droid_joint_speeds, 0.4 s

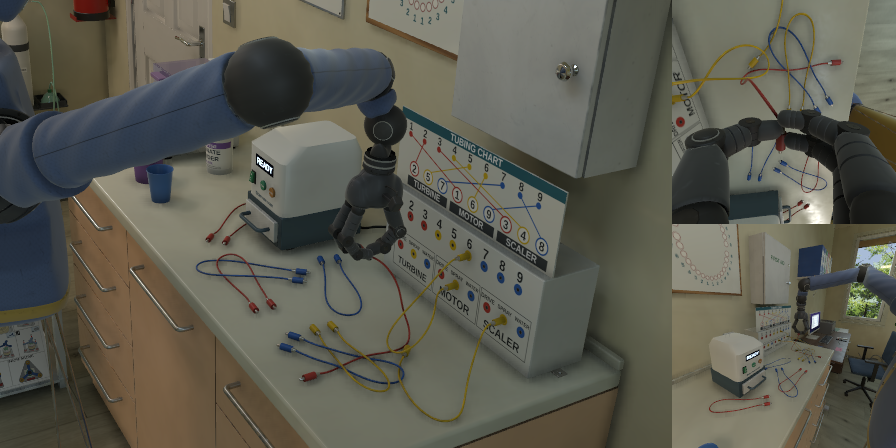R joints 129 44 -127 110 -75 27 -35, 704 -314 1092, -8 2 -100, -99 -7 8, 0, tips 0 -14 158, 15 2 158, -15 11 160. Torso joints 685. Base. Camera 79 -1747 1909, 33 84 -44, 94 -34 5

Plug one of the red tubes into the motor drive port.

[-0.14, -0.10, 0.18, -0.27, 0.00, -0.06, 1.60, 1.00, 0.000, 0.000, 0.000, 0.000, 0.000, 0.000, 0.000, 0.000, 0.000, -0.002, 0.000, 0.000, 0.000]
